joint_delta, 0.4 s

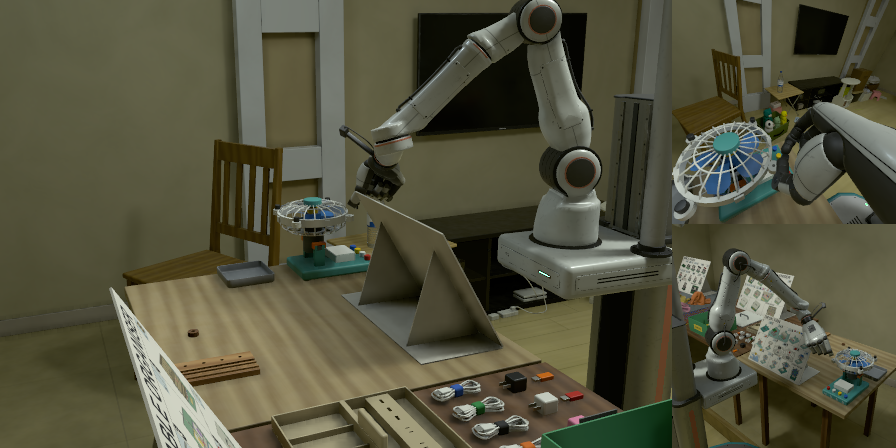R joints 13 11 123 -81 71 146, 494 -308 201, 34 -37 -86, -64 -76 8, 1, tips 24 50 155, 26 80 157, 9 64 90, -14 60 80, -31 60 73. Torso joints 583. Base. Camera 1097 1403 631, -29 -92 -26, -95 31 -1

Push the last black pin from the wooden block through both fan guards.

R499501501500500502499t502512495i501490495m500500501r500500500l500500500 B500500500
